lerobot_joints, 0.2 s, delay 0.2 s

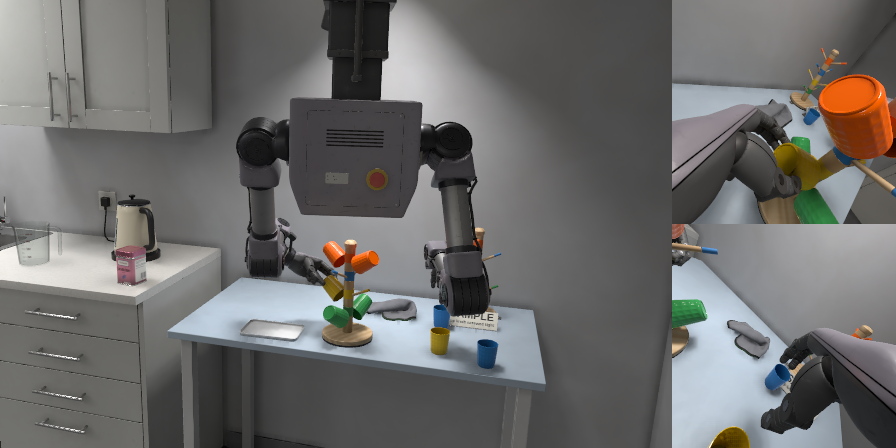R joints -31 6 128 5 -47 0, 351 -280 974, 23 1 -97, 97 6 23, 72, tips 15 3 125, 24 90 126, 5 90 126, -11 40 66, -27 38 60. L joints 15 0 82 60 -92 -5, 446 61 965, -57 -64 -51, -80 58 16, 43, tips 15 -17 124, 23 -76 125, 5 -75 125, -12 -43 56, -28 -40 51. Torso joints 616. Base. Camera -1390 22 1568, 98 1 -22, 2 -100 3
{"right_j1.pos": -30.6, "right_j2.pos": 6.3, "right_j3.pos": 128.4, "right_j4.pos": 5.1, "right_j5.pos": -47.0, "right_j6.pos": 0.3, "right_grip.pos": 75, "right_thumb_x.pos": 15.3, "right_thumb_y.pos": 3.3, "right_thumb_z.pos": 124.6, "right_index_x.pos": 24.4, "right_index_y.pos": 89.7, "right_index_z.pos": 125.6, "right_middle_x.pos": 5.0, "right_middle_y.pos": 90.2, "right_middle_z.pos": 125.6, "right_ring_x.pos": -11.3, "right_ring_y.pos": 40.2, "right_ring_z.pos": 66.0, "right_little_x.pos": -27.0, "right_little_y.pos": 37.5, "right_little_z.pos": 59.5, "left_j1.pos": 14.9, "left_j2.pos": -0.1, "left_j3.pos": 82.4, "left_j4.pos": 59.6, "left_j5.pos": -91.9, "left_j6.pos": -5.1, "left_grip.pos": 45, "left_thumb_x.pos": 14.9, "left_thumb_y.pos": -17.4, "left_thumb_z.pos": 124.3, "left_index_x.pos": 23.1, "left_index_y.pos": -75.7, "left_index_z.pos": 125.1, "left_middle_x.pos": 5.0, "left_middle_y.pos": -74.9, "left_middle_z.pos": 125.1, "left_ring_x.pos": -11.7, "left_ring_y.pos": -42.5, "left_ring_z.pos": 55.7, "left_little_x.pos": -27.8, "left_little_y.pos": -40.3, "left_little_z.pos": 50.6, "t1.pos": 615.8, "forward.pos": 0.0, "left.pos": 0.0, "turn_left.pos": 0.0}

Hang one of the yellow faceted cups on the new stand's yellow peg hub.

{"right_j1.pos": -30.6, "right_j2.pos": 6.3, "right_j3.pos": 128.4, "right_j4.pos": 5.1, "right_j5.pos": -47.1, "right_j6.pos": 0.3, "right_grip.pos": 77, "right_thumb_x.pos": 15.2, "right_thumb_y.pos": 3.1, "right_thumb_z.pos": 124.7, "right_index_x.pos": 24.4, "right_index_y.pos": 91.3, "right_index_z.pos": 125.6, "right_middle_x.pos": 5.0, "right_middle_y.pos": 90.3, "right_middle_z.pos": 125.6, "right_ring_x.pos": -11.4, "right_ring_y.pos": 40.2, "right_ring_z.pos": 66.1, "right_little_x.pos": -27.1, "right_little_y.pos": 37.5, "right_little_z.pos": 59.6, "left_j1.pos": 14.9, "left_j2.pos": 0.0, "left_j3.pos": 82.4, "left_j4.pos": 59.7, "left_j5.pos": -91.9, "left_j6.pos": -5.0, "left_grip.pos": 48, "left_thumb_x.pos": 14.7, "left_thumb_y.pos": -15.0, "left_thumb_z.pos": 124.4, "left_index_x.pos": 23.1, "left_index_y.pos": -76.7, "left_index_z.pos": 125.1, "left_middle_x.pos": 5.0, "left_middle_y.pos": -75.9, "left_middle_z.pos": 125.1, "left_ring_x.pos": -11.5, "left_ring_y.pos": -41.8, "left_ring_z.pos": 56.4, "left_little_x.pos": -27.4, "left_little_y.pos": -39.5, "left_little_z.pos": 51.1, "t1.pos": 615.9, "forward.pos": 0.0, "left.pos": -0.1, "turn_left.pos": 0.0}
